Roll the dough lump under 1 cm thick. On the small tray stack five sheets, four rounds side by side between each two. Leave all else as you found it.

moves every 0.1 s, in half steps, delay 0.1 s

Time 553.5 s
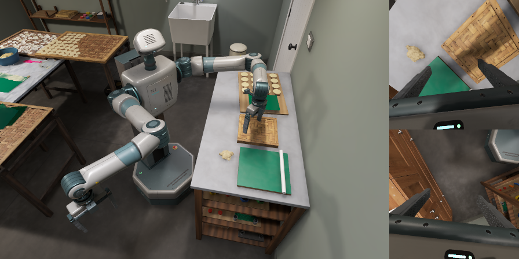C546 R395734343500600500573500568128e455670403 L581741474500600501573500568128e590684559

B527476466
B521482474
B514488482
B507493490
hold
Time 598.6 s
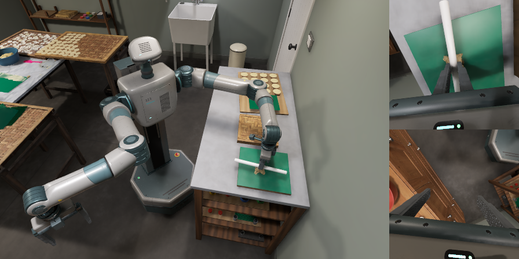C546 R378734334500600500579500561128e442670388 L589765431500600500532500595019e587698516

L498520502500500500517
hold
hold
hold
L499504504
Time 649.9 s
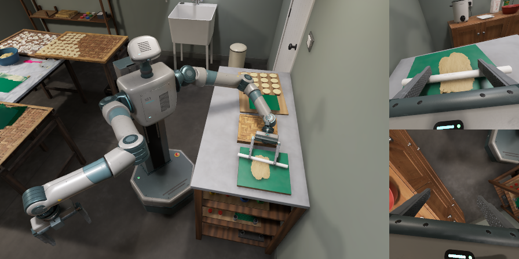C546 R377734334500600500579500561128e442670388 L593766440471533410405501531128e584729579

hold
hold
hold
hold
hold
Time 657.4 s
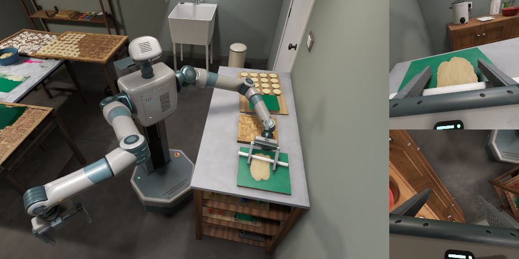C546 R378734334500600500579500561128e442670388 L590767432469532410406501533128e585732573

L499460524495544451500
L498470528494550443500
L500478530494554441500
L500480530494554441500
L500484528494554441497
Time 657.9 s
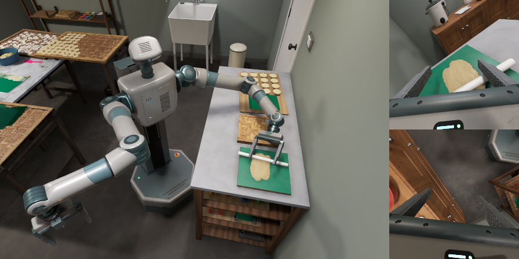C546 R378734334500600500579500561128e442670388 L590759436456541420425533558128e587727569

L500488526496552441500
L501494522502552442481e515464452
L503500521518546442500
L503506521532540442481
L507508521543534441500
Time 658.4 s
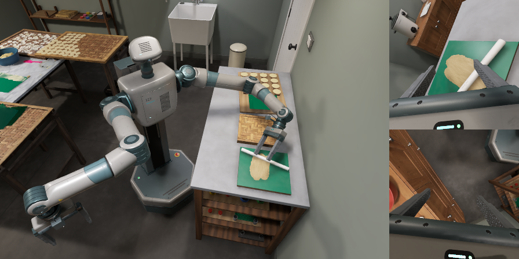C546 R378734334500600500579500561128e442670388 L591757442451564441475555580092e591718559

L509510521546532442481
L511508520548530442500
L514506518548530442483
L516506518548530442500
L514504516544530446493
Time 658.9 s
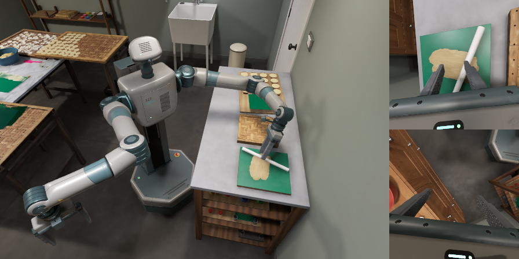C546 R378734334500600500579500561128e442670388 L594760446475594477514527595051e592708542

L512502514537524455500
L509500509527516467500
L505498507515510480500
hold
L499498504503502496500
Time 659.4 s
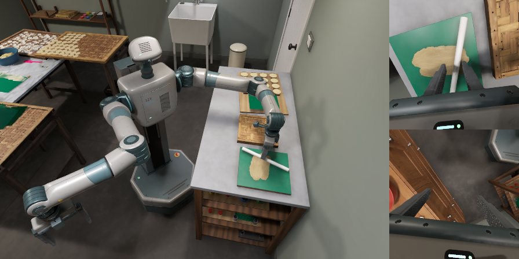C546 R378734333500600500579500561128e442670388 L596760448499600499531501595044e591704533

hold
hold
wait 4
L500500502
hold
hold
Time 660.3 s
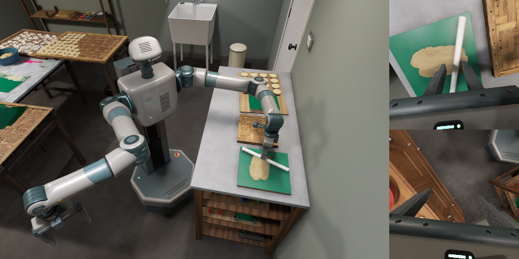C546 R378734334500600500579500561128e442670388 L596760448500600500532500595044e591703533

hold
L500502502500506500500
L504506501500514500500
L510512501500524500500e499500494
L516518500500534500497
L516526500500536500500
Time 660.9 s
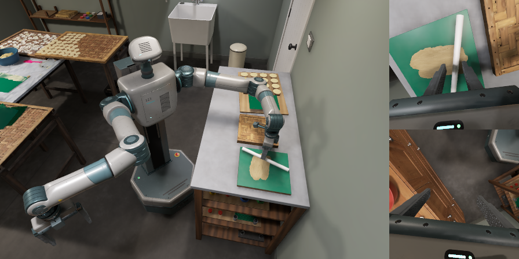C546 R378734334500600500579500561128e442670388 L597762448500600500538500593044e591704533

L514534500498532500500
L508540501500522500500
L504540501
L502528500
L500514502
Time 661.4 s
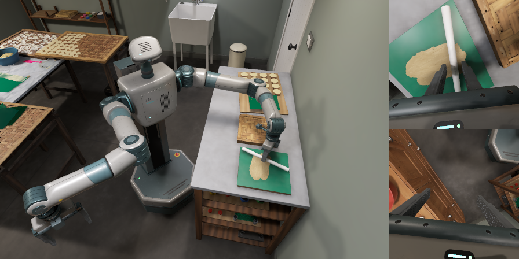C546 R378734334500600500579500561128e442670388 L599769448500600500555500583041e591706532

hold
L498500502498500500460
hold
hold
hold
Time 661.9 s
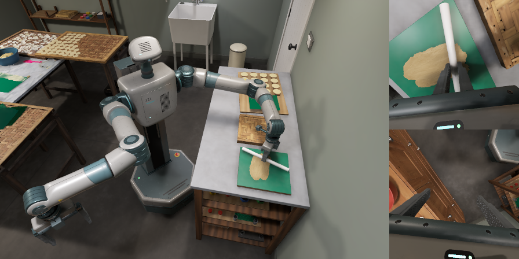C546 R378734334500600500579500561128e442670388 L600771448500600500556500583019e591707533

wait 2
L500484502
L500470500500502500500
L509462491500516500500
L519464482500534500500
L528476474500550498500
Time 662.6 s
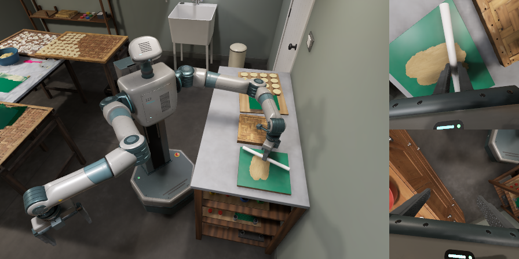C546 R378734334500600500579500561128e442670388 L601767447500600500560500580019e591705531

L533488466500558498500
L535498465500564498500e489488450
L539500463500566498500
L539500465500566498500
L537498465500566500500
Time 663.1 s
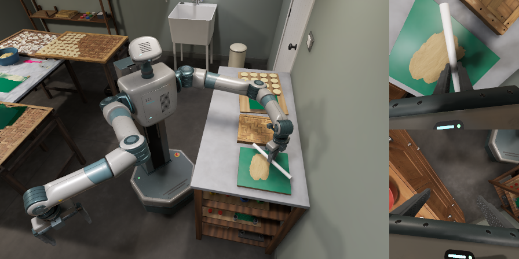C546 R378734334500600500579500561128e442670388 L607765441500600500585500552019e589703524

L537500465500566500500
L538500463498566500500
L537502465498566498500
L537504467498564498500
L530512474498552498500
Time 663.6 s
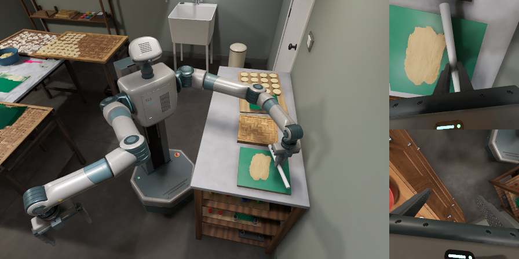C546 R378734334500600500579500561128e442670388 L616766432499600500600501502019e585702510

L523520479500538498500
L514528490500522498500
L505530497
L500522500
L498512502498502500517
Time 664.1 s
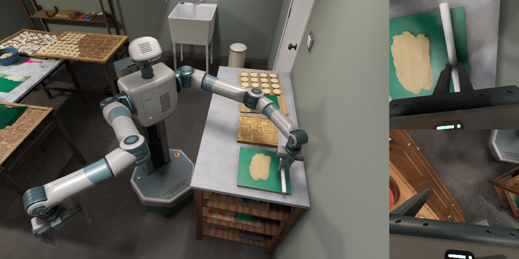C546 R378734333500600500579500561128e442670388 L620771428500600501598500481019e582704505

hold
hold
hold
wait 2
L498480502
L498462502500498500505
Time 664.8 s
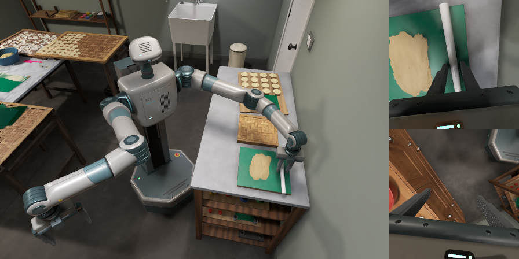C546 R378734334500600500579500561128e442670388 L620772428500600500598500480036e582705505

L492436499500490500500e496464485
L487426494500480500514
L483430492500460500500
L481448489500442500515
L480462487500430500500
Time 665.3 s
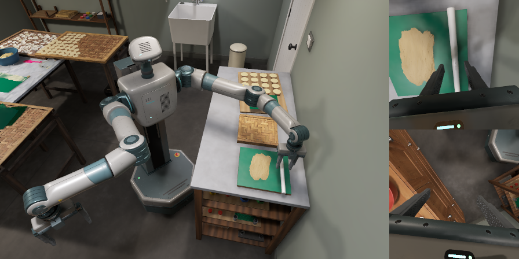C546 R378734334500600500579500561128e442670388 L619761427500600500600500490055e582699505

L478470487500424500514
L476472486500424500500
Re502504500 L474470486500424500512e489484478
L474472486500426500500
L476474486500432500504
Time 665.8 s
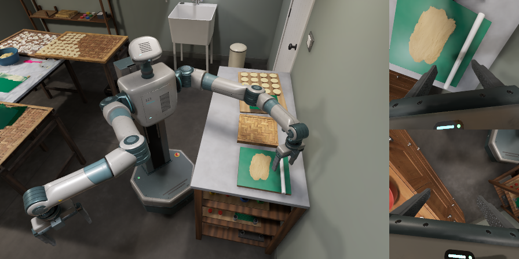C546 R378734334500600500579500561128e442670388 L614754424500600500589500546096e581695502

L481480489500446500500
L487486492500462500500
L492492497500478500500
hold
hold
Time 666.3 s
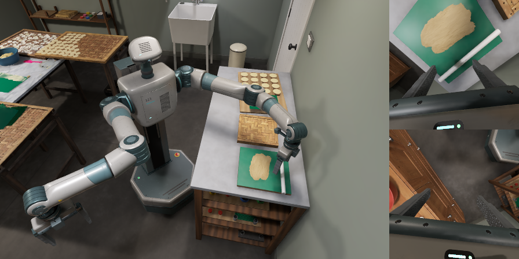C546 R378734333500600500579500561128e442670388 L611751421500600500570499571100e580694501

hold
hold
B499500503
B498501512
B495503524
B492504537
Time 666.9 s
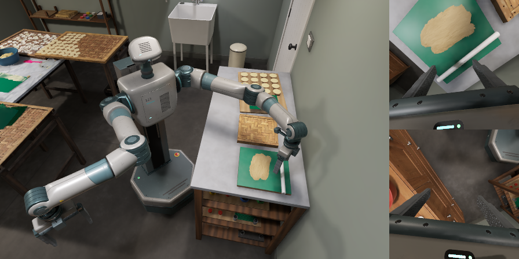C546 R382734333500600500578500563128e447670390 L613751426501600501567499574100e581694507

B490505549
B488506559
B487507566
B485507572
B485507575
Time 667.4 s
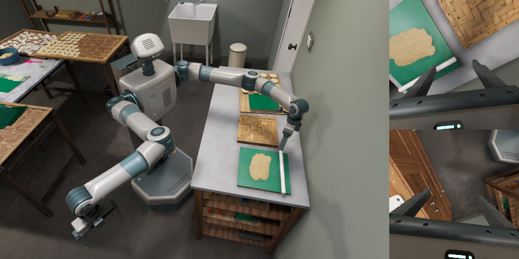C546 R417734334500600500565500576128e469670400 L627751467500600501553499585100e581694539

B484507576
B485507575
B485506572
B487506566
B489506557
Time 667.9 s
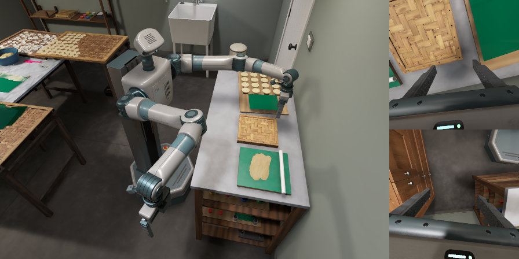C546 R473734349500600500539500592128e505670430 L634751540500600500525500597100e566694597

B491505547
B493503536
B495502524
L496496497
hold
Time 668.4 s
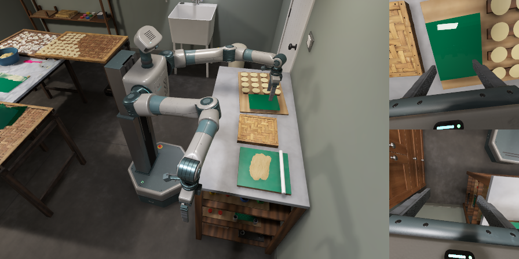C546 R497734362499600500526500597128e515670444 L629751573500600500511500599100e557694617

hold
hold
hold
hold
L495510503
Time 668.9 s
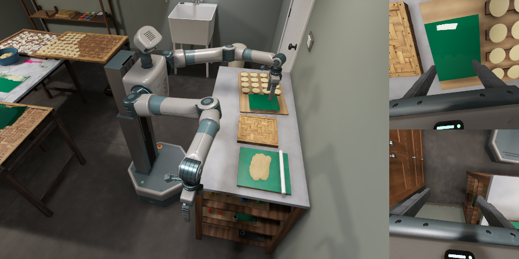C546 R496734361500600500526500597128e515670444 L629751572500600501511499599100e557694616

L497526504
L497552510
L496568514498498500500
L496566514
L497552510
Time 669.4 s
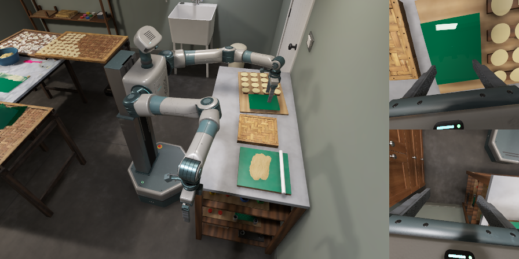C546 R496734361500600500526500597128e515670444 L629759573500600500511500599100e556700619

L497528506
hold
L498502502
hold
hold
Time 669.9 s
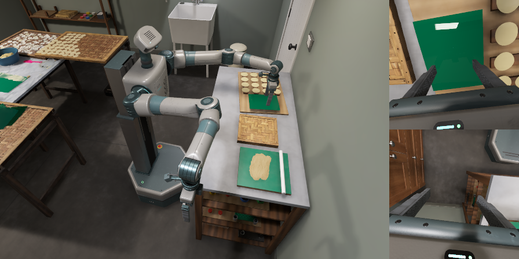C546 R496734361500600500526500597128e515670444 L629765574500600500510500599100e556702619

hold
L496500501
L496504501
L498508502
L498510500
L498512500
L496512499
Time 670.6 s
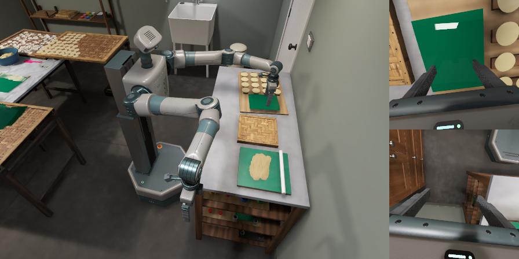C546 R496734361500600500526500597128e515670444 L629767574500600500510500599100e556703619

L498512502
L498512502
L498512502
L498498502
L498498502
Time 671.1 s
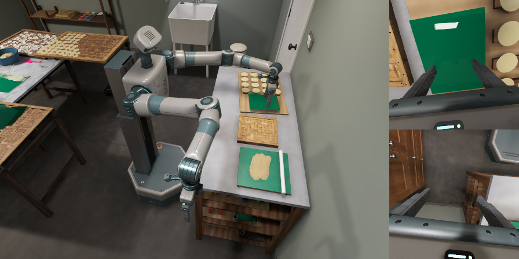C546 R496734361500600500526500597128e515670444 L629768574500600500510500599100e556704619

hold
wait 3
L496502501
L496504501
L496506501
L496508501
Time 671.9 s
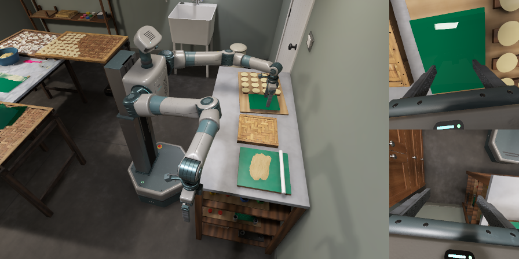C546 R496734361500600500526500597128e515670444 L629768574500600500510500599100e556704619

L496508501500500502490
L498508502500500502490
hold
L498508500500500500503
L498506500500500500497
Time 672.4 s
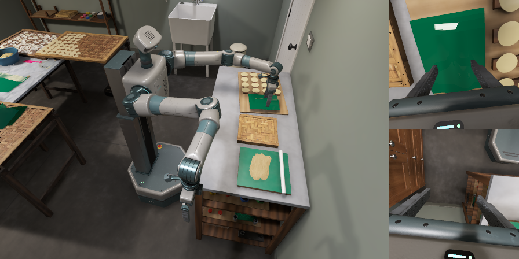C546 R496734361500600500526500597128e515670444 L629768574500600500510500599093e556704619

L498500502
L498498502500500500490
L498496502500500500490
L496496501500500500490
L496498501500500500490
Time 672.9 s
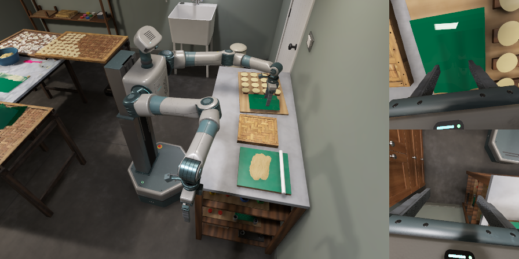C546 R496734361500600500526500597128e515670444 L629768574500600500510500599070e556704619

L496498501500500500490
L498498502500500500490
L498498500500500500490
L498500500500500500490
L498500500500500500490
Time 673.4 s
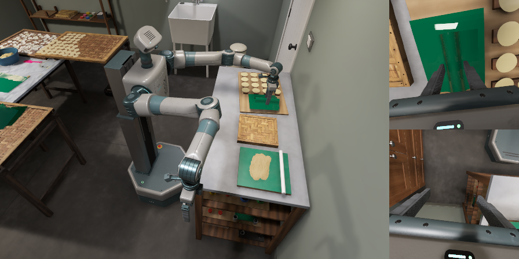C546 R496734361500600500526500597128e515670444 L629768574500600500510500599050e556704619

L498500502500500500490
L498500502500500500490
hold
hold
L496484501
L496464499
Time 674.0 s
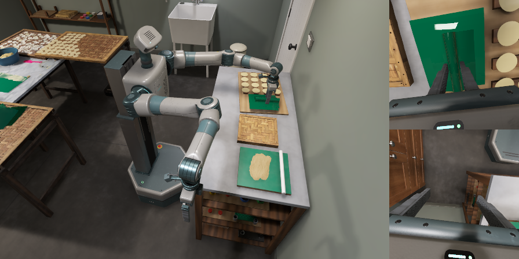C546 R496734361500600500526500597128e515670444 L629768574499600500510500599032e556704619

L495428495
L492404487500500500503
L478408455
Re500504498 L461434420500504500500e505468462
L449466390500506500497
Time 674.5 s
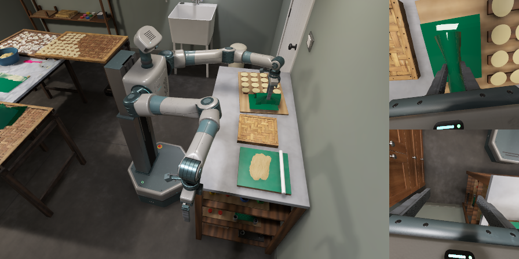C546 R496734361500600500526500597128e515670444 L627754570500600500510500599035e557697616

L444486379
L443496373500506500500
L441500373
L441500373500506500500e505504420
L441500373498506500500e504502416
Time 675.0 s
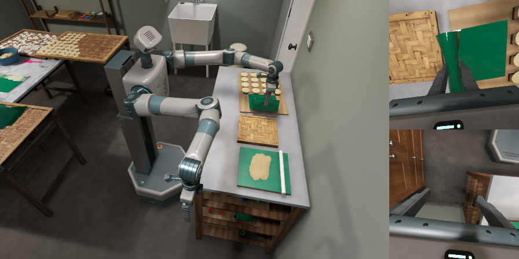C546 R496734361500600500526500597128e515670444 L618751547500600500514500599032e558697607

L443500373498506500503e500500411
L443502375498506500500e497502407
L444508379500506500500e493504404
L448516392e490508412
L462528422
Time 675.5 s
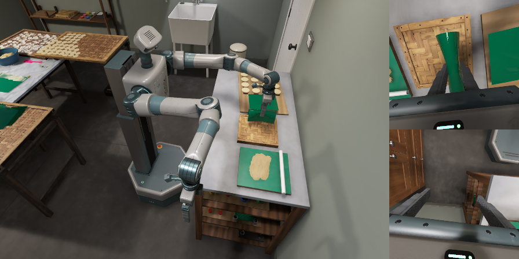C546 R496734361500600500526500597128e515670444 L605752518500600501519499598032e557697587

L478534457498502500500
L490528484498502500497
hold
hold
hold
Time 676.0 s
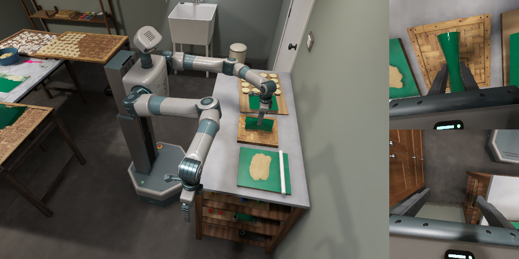C546 R496734361500600500526500597128e515670444 L601758510500600500520500598033e557700583

hold
hold
L499498504500500500503
hold
L497498504500500500497
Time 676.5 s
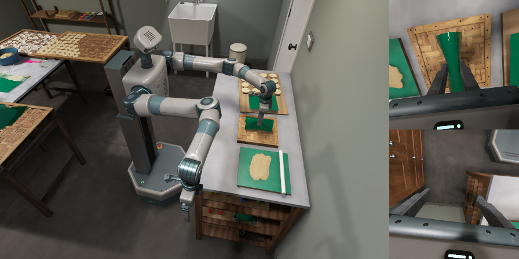C546 R496734361500600500526500597128e515670444 L601758510500600500520500598036e557700583

L498498502
hold
hold
L500506502
L500512502500500500505
L500518502
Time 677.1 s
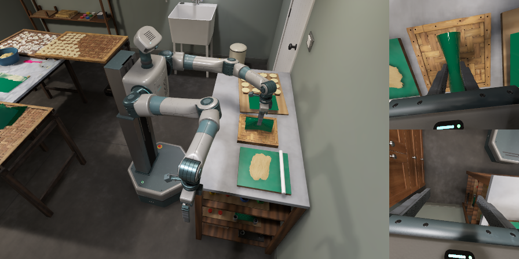C546 R496734361500600500526500597128e515670444 L601758510500600500520500598033e557700582

L498518502500500500512
L498518502
L498516502498500500514
L498514502
L497514504500500500518
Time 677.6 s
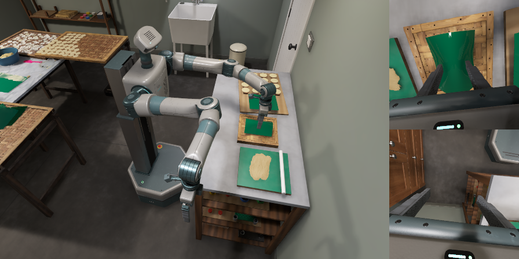C546 R496734361500600500526500597128e515670444 L602762510500600500520500598064e556703582

L497510504
L498506502500500500518
L498500502
L498496502
L497494504
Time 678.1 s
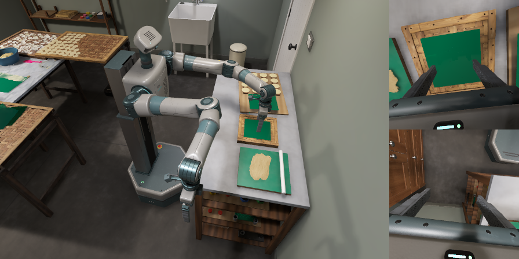C546 R496734361500600500526500597128e515670444 L602764510500600500520500598100e556704582

hold
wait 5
L499496504
hold
hold
L497482506
